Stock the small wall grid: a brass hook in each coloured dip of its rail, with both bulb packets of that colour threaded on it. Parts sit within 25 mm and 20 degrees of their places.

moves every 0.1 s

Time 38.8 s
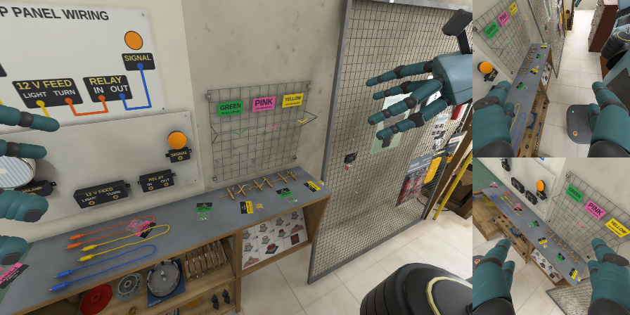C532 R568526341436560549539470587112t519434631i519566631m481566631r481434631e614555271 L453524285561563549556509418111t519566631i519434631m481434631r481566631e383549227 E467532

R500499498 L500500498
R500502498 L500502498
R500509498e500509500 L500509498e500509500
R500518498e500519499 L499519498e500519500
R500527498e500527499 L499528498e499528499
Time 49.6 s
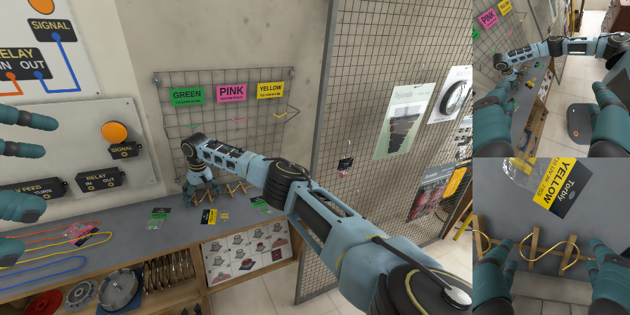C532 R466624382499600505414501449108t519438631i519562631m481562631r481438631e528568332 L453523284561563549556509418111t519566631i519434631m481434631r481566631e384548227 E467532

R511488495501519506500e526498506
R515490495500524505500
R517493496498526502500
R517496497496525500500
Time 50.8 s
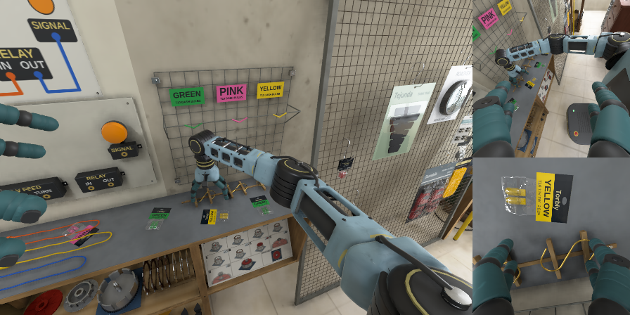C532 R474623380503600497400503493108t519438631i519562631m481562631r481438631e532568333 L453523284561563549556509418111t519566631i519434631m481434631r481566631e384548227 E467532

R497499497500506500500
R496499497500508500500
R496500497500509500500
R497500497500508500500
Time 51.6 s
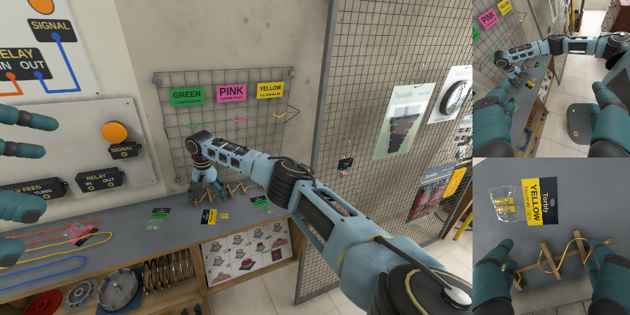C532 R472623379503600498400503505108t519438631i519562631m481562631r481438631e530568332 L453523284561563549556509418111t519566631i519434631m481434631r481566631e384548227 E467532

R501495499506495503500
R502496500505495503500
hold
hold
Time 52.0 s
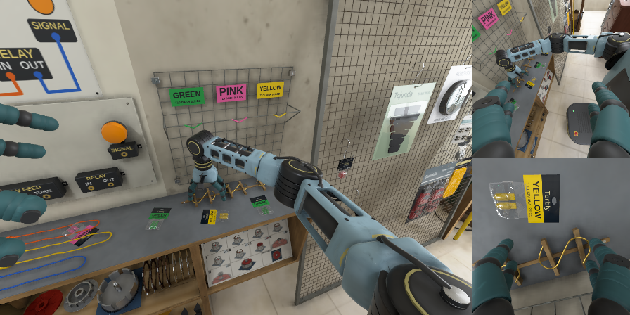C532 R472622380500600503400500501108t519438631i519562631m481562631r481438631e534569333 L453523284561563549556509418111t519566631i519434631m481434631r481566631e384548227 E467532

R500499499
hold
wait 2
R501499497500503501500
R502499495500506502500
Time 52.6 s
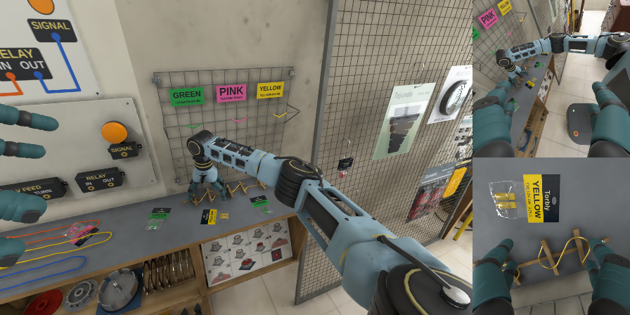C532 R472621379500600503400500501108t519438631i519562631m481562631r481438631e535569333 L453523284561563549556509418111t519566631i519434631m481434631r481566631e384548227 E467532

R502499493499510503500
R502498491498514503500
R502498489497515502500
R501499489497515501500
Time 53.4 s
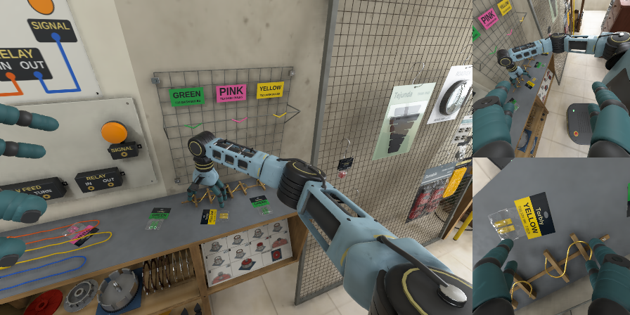C532 R472621375499600497403500526108t519438631i519562631m481562631r481438631e536570333 L453523284561563549556509418111t519566631i519434631m481434631r481566631e384548227 E467532

R500504498498501497500
R501503499
R501502499500500499500
R501501499500500499500
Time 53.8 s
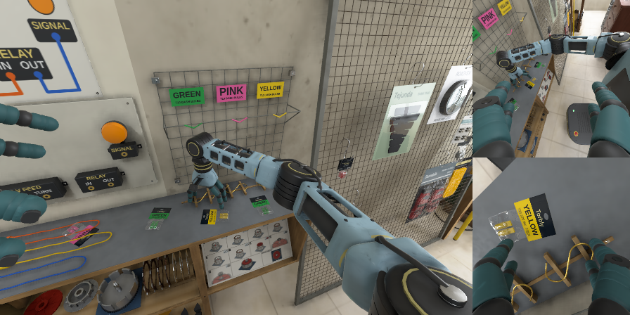C532 R472623375502600494404504527108t519438631i519562631m481562631r481438631e534570333 L453523284561563549556509418111t519566631i519434631m481434631r481566631e384548227 E467532

hold
hold
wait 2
Rm500501500
R500500499
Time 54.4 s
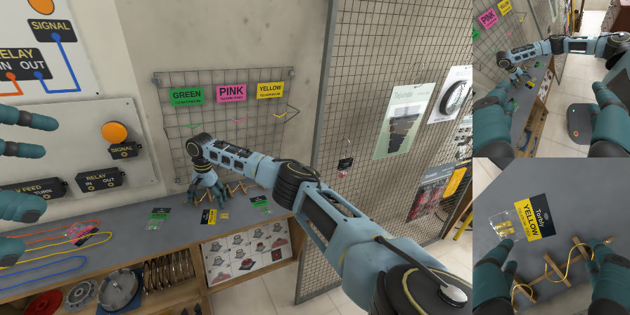C532 R472623375503600495404504527108t519438631i519562631m481562631r481438631e533570333 L453523284561563549556509418111t519566631i519434631m481434631r481566631e384548227 E467532

R499500499500501500500
R497499499500503500500
R495499500500504500500
R495499500500504500500
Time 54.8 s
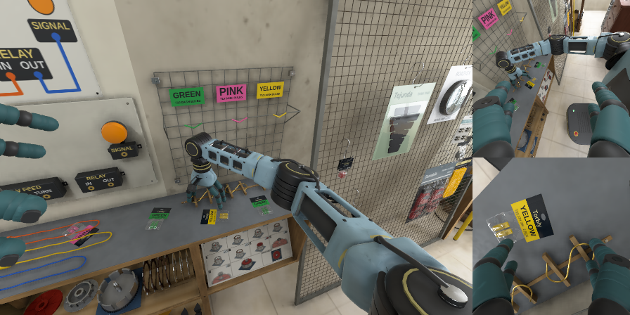C532 R472623375502600494405504530108t519438631i519562631m481563631r481438631e532570333 L453523284561563549556509418111t519566631i519434631m481434631r481566631e384548227 E467532

R496500499500503500500
R498500499m500499500
hold
hold
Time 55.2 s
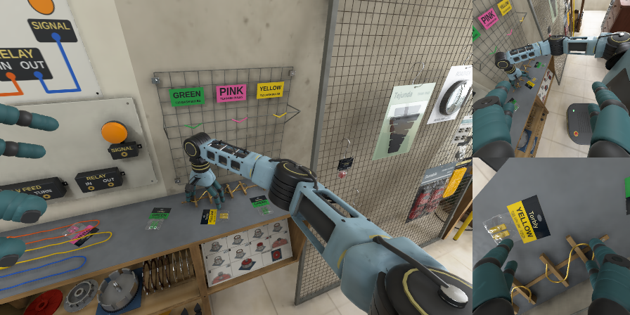C532 R470623375502600494405504532108t519438631i519562631m481562631r481438631e531570332 L453523284561563549556509418111t519566631i519434631m481434631r481566631e384548227 E467532

hold
R500499499
R500496500502495501500
R499494501503488503500
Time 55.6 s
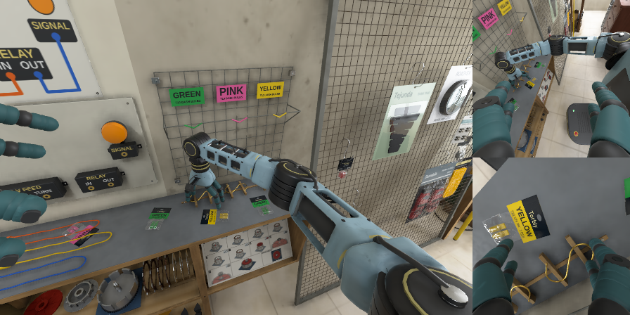C532 R470623375502600495405503530108t519438631i519562631m481562631r481438631e531570332 L453523284561563549556509418111t519566631i519434631m481434631r481566631e384548227 E467532

R498494503505477503500e506495501
R497495505507467503500m500499500e504495502
R495498507508457502500t500504501i500493502m500492502r500507502e501495501
R493499509509451501500t500503500i500497500m500497500r500503500
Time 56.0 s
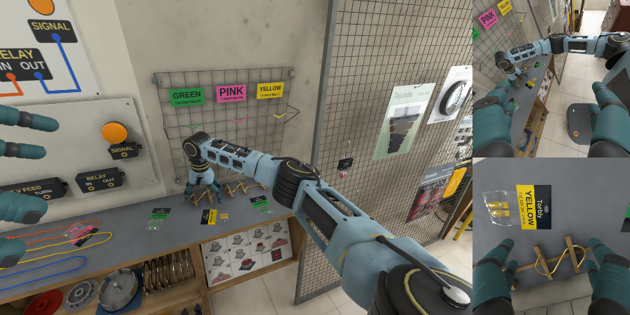C532 R469622377499600503400499493104t519440632i519560632m481558632r481441632e533569333 L453524284561563549556509418111t519566631i519434631m481434631r481566631e384548227 E467532

R493500509509452500500t500507502i500488503m500488503r500512503
R494500508509457499500t500502499i500499499m500500499r500501499
R496500506507466499500t500504501i500494501m500493501r500506501
R498500504505475499500t500512501i500481501m500480501r500519501
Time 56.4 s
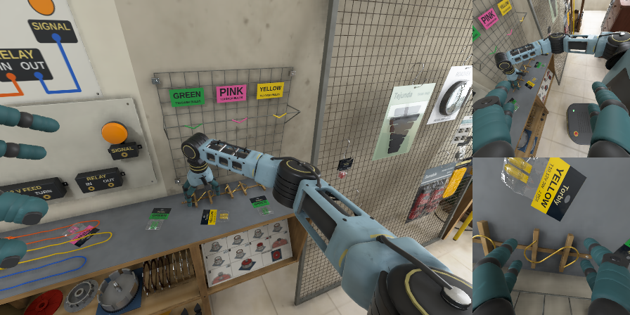C532 R467622380497599510414502449093t519445632i519554633m481553633r481447633e533568333 L453524284561563549556509418111t519566631i519434631m481434631r481566631e384548227 E467532

R499500502503485499500t500502500i500498500m500497500r500502500
Rt500508500i500488500m500489500r500512500
R500500499501497500500t500492498i500512497m500514497r500487497
hold
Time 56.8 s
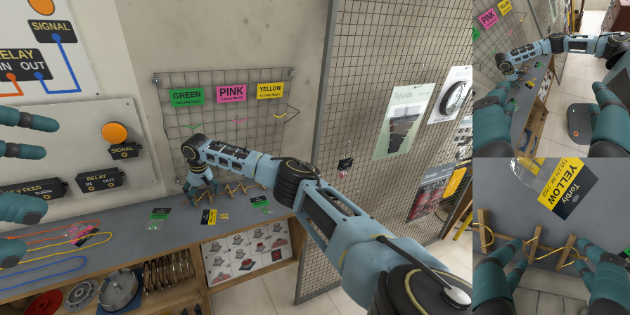C532 R466622381496599512419504441084t519448632i519548633m481548633r481452633e533568333 L453524284561563549556509418111t519566631i519434631m481434631r481566631e384548227 E467532

Rm500513498
hold
R500501500498500500500
R499506501494500499500
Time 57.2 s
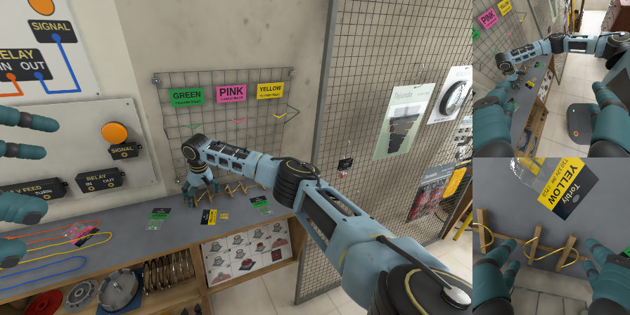C532 R466623381496599511419503441097t519443631i519557631m481557631r481443631e533569333 L453524284561563549556509418111t519566631i519434631m481434631r481566631e384548227 E467532

R499509502492499498500i500501500
R500512502493499498500
R500510500
R501506499498500499500
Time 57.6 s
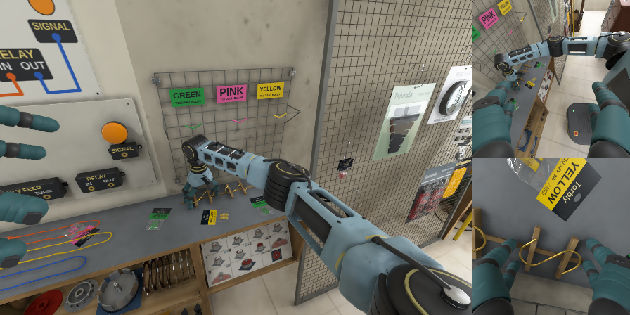C532 R466626381498600504420500440098t519443631i519557631m481557631r481443631e528569332 L453524284561563549556509418111t519566631i519434631m481434631r481566631e384548227 E467532

hold
hold
Rt500510500i500489500m500490500r500510500
Rt500503500i500494501m500494501r500506501
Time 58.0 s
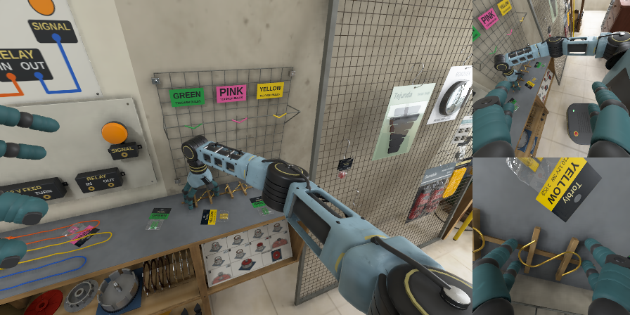C532 R466627381499600503420501440090t519447631i519553631m481553631r481447631e527569331 L453524284561563549556509418111t519566631i519434631m481434631r481566631e384548227 E467532

Rt500503501i500494501m500494501r500506501
Rt500503500i500495500m500494500r500506500
Rt500504500m500495500r500505500
hold
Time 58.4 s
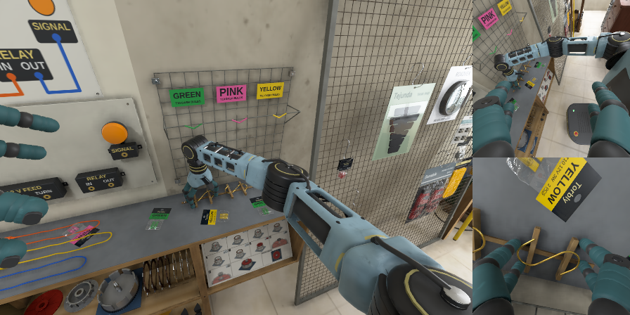C532 R466626381499600503420501440083t519449631i519548632m481549631r481451632e527569331 L453524284561563549556509418111t519566631i519434631m481434631r481566631e384548227 E467532

Rt500504500i500497500m500496500r500504500
Rt500503500
R500499499501500500500r500503500
R501495498504500501500m500495500
R501489495509500504500
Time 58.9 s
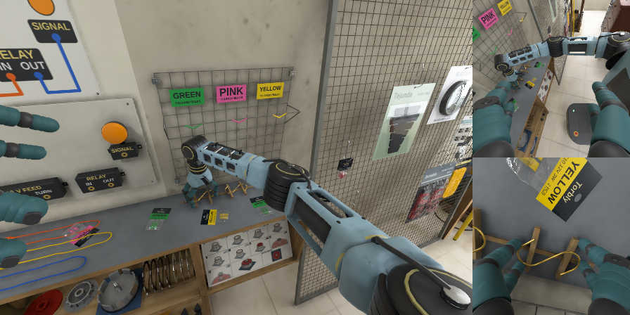C532 R466626381498600505420502440080t519450631i519546632m481549631r481452631e527569331 L453524284561563549556509418111t519566631i519434631m481434631r481566631e384548227 E467532

R501481490515500509500
R498475483517501515500e553499508
R488470478511501525500e553502504
R478467476502500534500e546504501
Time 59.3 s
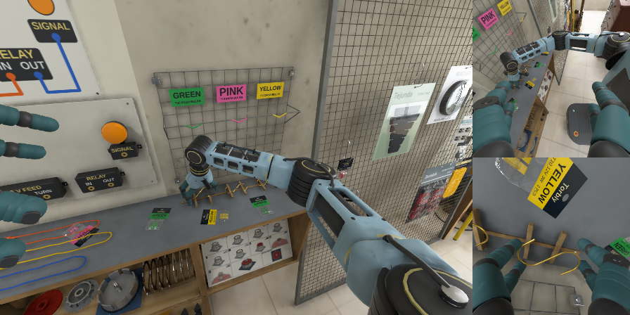C532 R463618377480596521419497441079t519450631i519545632m481549631r481453631e542569334 L453523284561563549556509418111t519566631i519434631m481434631r481566631e384548227 E467532

R471464477493499540500
R472461479488499543500
R481456480486499544500
R493452479486499545500
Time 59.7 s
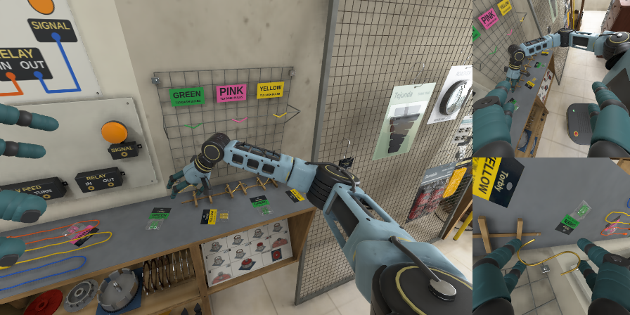C532 R454605370440579511431455443079t519450631i519545632m481549631r481453631e555572333 L453523284561563549556509418111t519566631i519434631m481434631r481566631e384548227 E467532

R508446479487499545500
R521442479488499545500
R531440479489499543500
R537440480490499541500
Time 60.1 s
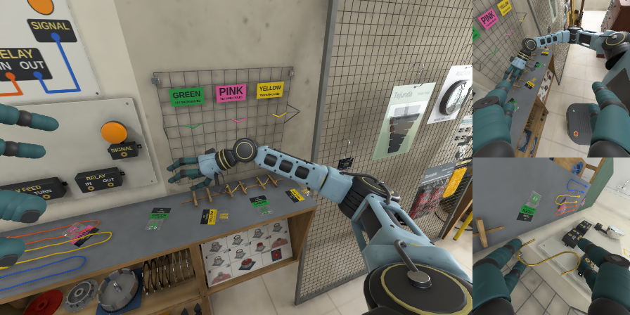C532 R459587363410543502461422451079t519450631i519545632m481549631r481453631e573576327 L453523284561563549556509418111t519566631i519434631m481434631r481566631e384548227 E467532

R539439483491499538500
R538439486492499536500
R532441492493499532500
R525446499494499528500e510519484
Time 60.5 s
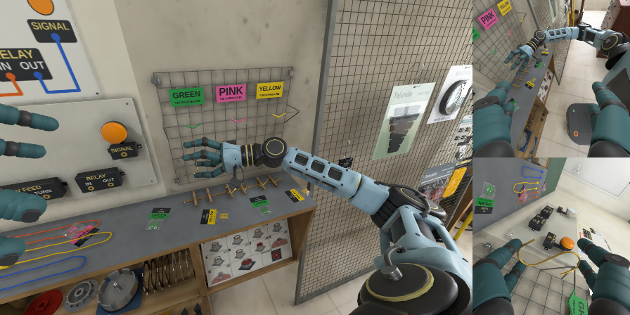C532 R470567358400508499494409458079t519450631i519545632m481549631r481453631e587577318 L453523285561563549556509418111t519566631i519434631m481434631r481566631e384548227 E467532

R516456505496499520500e496524493
R508467509497499513500e488523499
R503480508e488516502
hold
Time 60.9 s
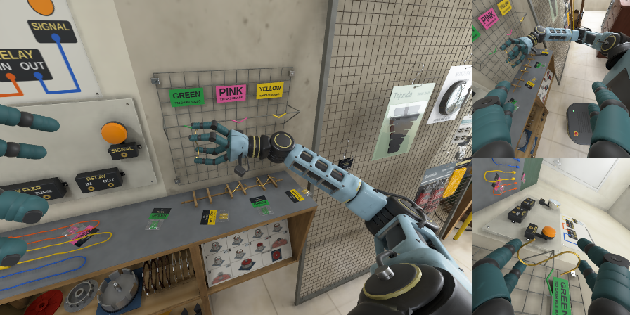C532 R473557361400494498507408462079t519450631i519545632m481549631r481453631e586583316 L453524285561563549556509418111t519566631i519434631m481434631r481566631e384548227 E467532

hold
R501498499
hold
hold
R499499502
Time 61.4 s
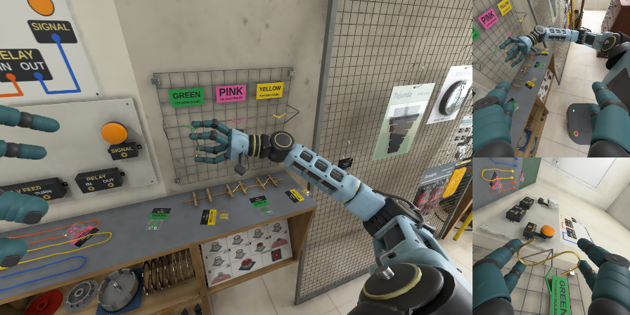C532 R473557361400493498507408462079t519450631i519545632m481549631r481453631e585584316 L453524285561563549556509418111t519566631i519434631m481434631r481566631e384548227 E467532

R498498506500501500500
R496498512
R494498517500502500500
R492499520499502499500
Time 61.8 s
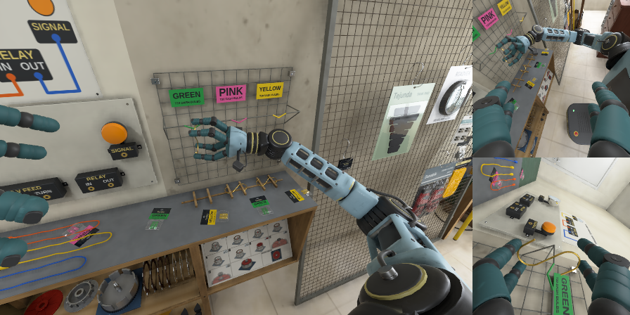C532 R472557365400493499507408462079t519450631i519545632m481549631r481453631e583584318 L453524285560563549556509418111t519566631i519434631m481434631r481566631e384548227 E467532

R492500523
R492501522
R493504520
R494508516500501500500
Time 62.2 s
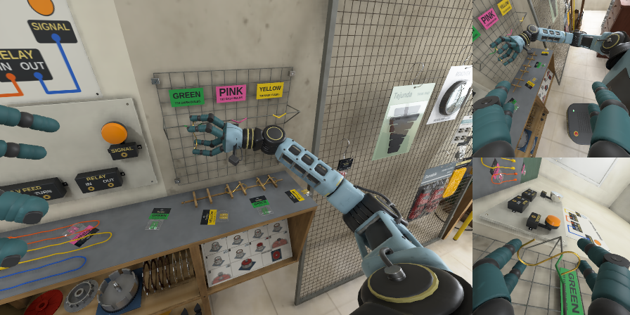C532 R470558373400494500506407463079t519450631i519545632m481549631r481453631e577585321 L453524284560563549556509418111t519566631i519434631m481434631r481566631e384548227 E467532

R496510512
R498512507
R498511503500501500500
R499510502
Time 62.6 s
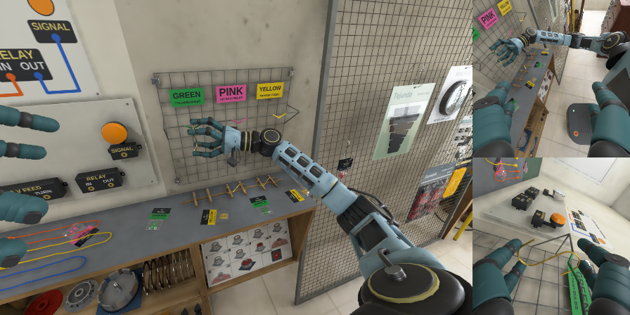C532 R469561375400493501506407463079t519450631i519545632m481549631r481453631e574587322 L453524284561563549556509418111t519566631i519434631m481434631r481566631e384548227 E467532

R500507500e500501500
R500505499
hold
hold
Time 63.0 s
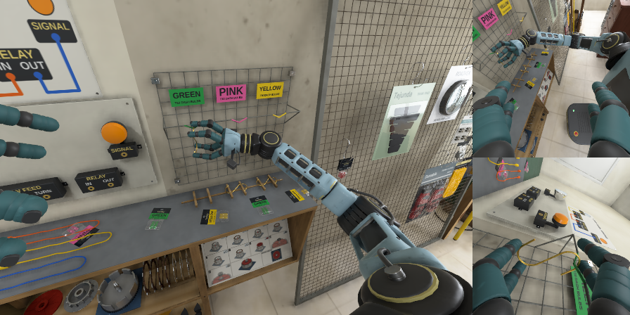C532 R469563376400493501506407463079t519450631i519545632m481549631r481453631e574588321 L453523284561563549556509418111t519566631i519434631m481434631r481566631e384548227 E467532

hold
R500499499
hold
Rt500501500m500498500r500501500
Rt500499500m500499500r500499500
Rt500498500i500502500m500502500r500498500
Rt500496500i500505500m500504500r500495500
Rt500491500i500511500m500510500r500490500
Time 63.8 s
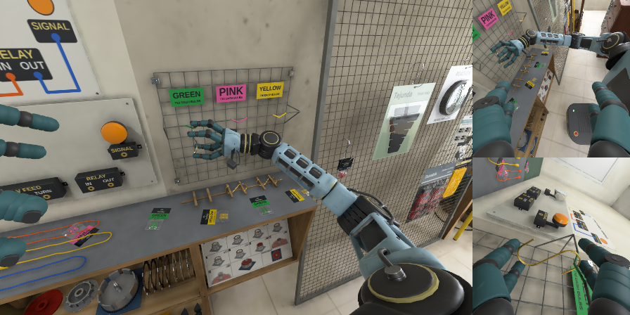C532 R468563376400493501506407463085t519447631i519548632m481552631r481450631e574588322 L453523284561563549556509418111t519566631i519434631m481434631r481566631e384548227 E467532

Ri500511500m500508500
Rt500496500m500505500
Ri500504499
Ri500502499
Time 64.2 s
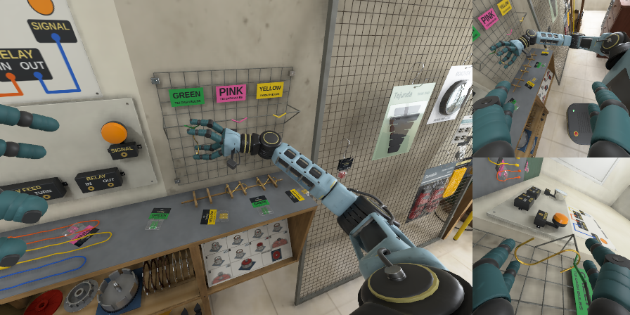C532 R468563376400493501506407463100t519441631i519557632m481558631r481442631e574588322 L453523284561563549556509418111t519566631i519434631m481434631r481566631e384548227 E467532

hold
hold
hold
hold
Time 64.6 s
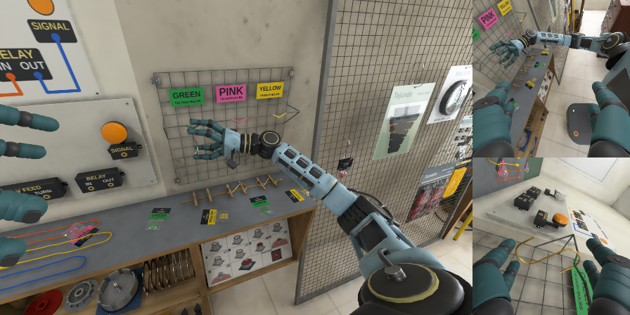C532 R469563376400493501506407463100t519441631i519558631m481558631r481442631e574588322 L453523284561563549556509418111t519566631i519434631m481434631r481566631e384548227 E467532

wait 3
R507499495t499501500
R517500490500500499500
R530504482501501496500
R539510477502502491500
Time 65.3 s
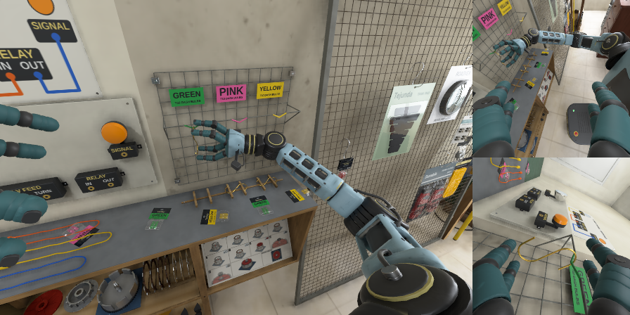C532 R473563374400495502504407462099t518442631i519558631m481558631r481442631e579587319 L453523284561563549556509418111t519566631i519434631m481434631r481566631e384548227 E467532

R540521481506503481500e545471480
R535532489509504470500e539456486
R529541499512505462500e526453494
R526545506513506457500
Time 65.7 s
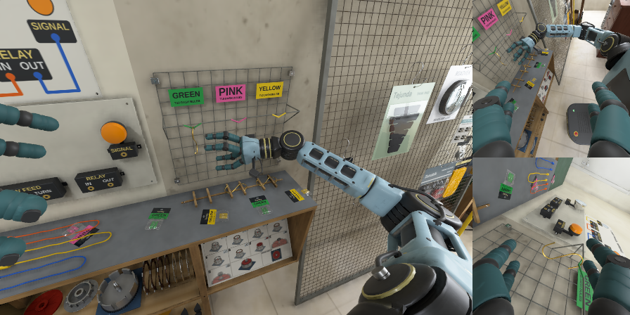C532 R484573370402521507478413455099t518442631i519558631m481558631r481442631e592575314 L453523285561563549556509418111t519566631i519434631m481434631r481566631e383548227 E467532

R525546509513507456500
R525546512513507455500
R523546513513507455500
R521546516513507455500
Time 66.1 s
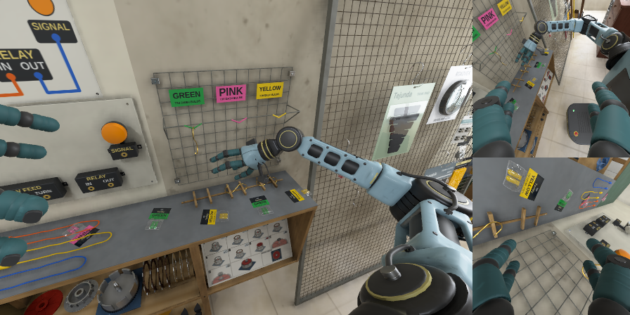C532 R492589373424562518439441447100t518442631i519558631m481558631r481442631e593569315 L453524285560563549556509418111t519566631i519434631m481434631r481566631e384548227 E467532

R519547518513506455500
R517548520512506455500r500501500
R514547522509505458500
R510544523506504462500
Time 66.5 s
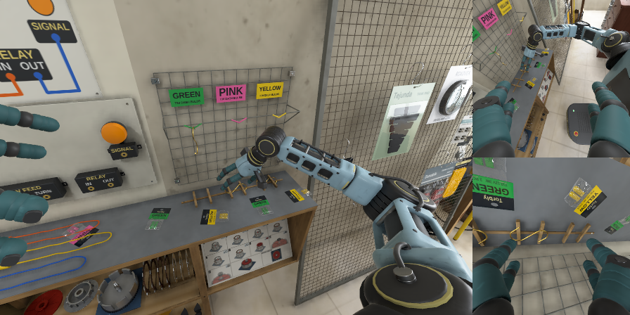C532 R499606380462587532417483446100t518442631i519558631m481558631r481443631e583575322 L453524285560563549557509418111t519566631i519434631m481434631r481566631e384548227 E467532

R504535522502503470500
R500526519499501479500
R498515512498501487500
R498507506499500494500
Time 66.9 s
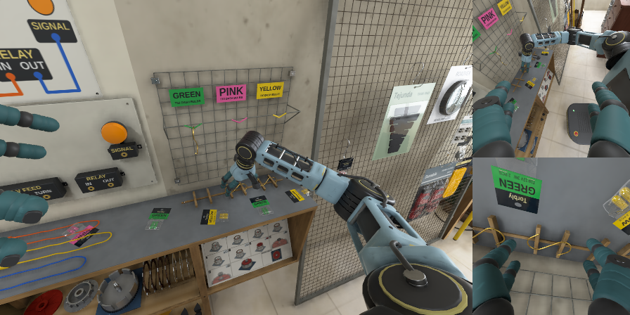C532 R501615387487594533415506448100t518442631i519558631m481558631r481443631e571579327 L453524284560563549557509418111t519566631i519434631m481434631r481566631e384548227 E467532

hold
hold
hold
hold
hold
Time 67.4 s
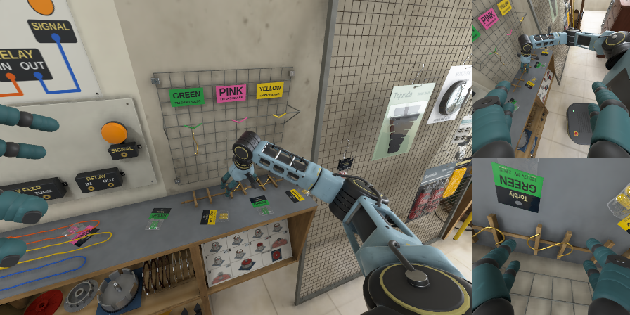C532 R501616388489594533415508448100t518442631i519558631m481558631r481443631e569579328 L453524284561563549556509418111t519566631i519434631m481434631r481566631e384548227 E467532

R498503502495500499500
R497508506491500497500
R495513510485501495500
R494517512482501494500
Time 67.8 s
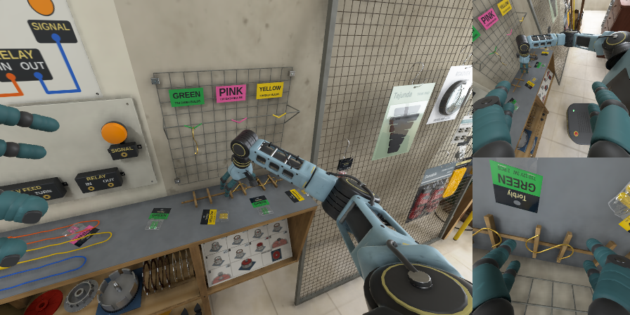C532 R500618390492597525415506448100t518442631i519558631m481558631r481443631e564579329 L453523284560563549556509418111t519566631i519434631m481434631r481566631e384548227 E467532

R494518510481501494500
R496518507484500494500
R498515503489500496500
R499512500494500497500
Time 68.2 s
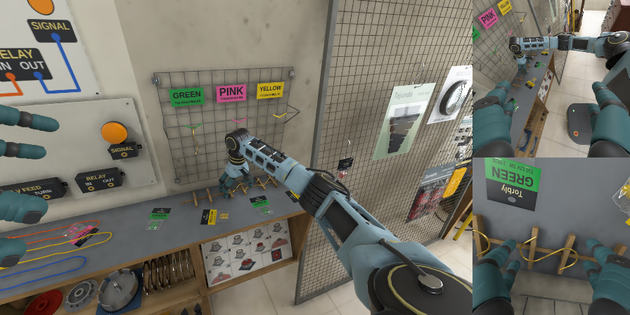C532 R499624392497600507415501448100t518442631i519558631m481558631r481443631e551578332 L453524284560563549557509418111t519566631i519434631m481434631r481566631e384548227 E467532

R500508499
hold
R501501499500500500500
Rt500506500i500494500m500494500r500505500
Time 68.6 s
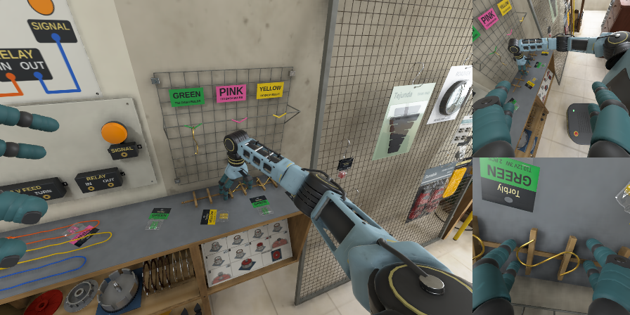C532 R499627392499600503415501448100t518442631i519558631m481558631r481443631e548578332 L453523284561563549556509418111t519566631i519434631m481434631r481566631e384548227 E467532

Rt500502501i500497501m500497501r500501501
Rt500504501i500493501m500493501r500505501
Rt500503500i500494501m500494501r500505500
R500500499m500494501r500505500
